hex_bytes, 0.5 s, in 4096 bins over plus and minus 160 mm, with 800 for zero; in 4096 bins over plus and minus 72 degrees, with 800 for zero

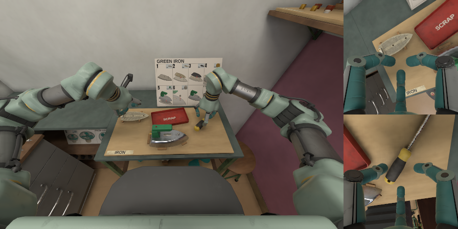R 178 482 403, 0 100 0, 75 0 -67, 57, tips 0 -36 146, 32 18 147, -31 18 147. L -197 369 386, 2 86 51, 100 -3 1, 23, tips 0 20 133, 17 -10 133, -17 -10 132. Base. Camera 560, 0 75 67, 100 0 0

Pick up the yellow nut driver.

7AA815A297F77F5801991800800800800800800800800800800800800800800800D51800800800800800800800800800800800800
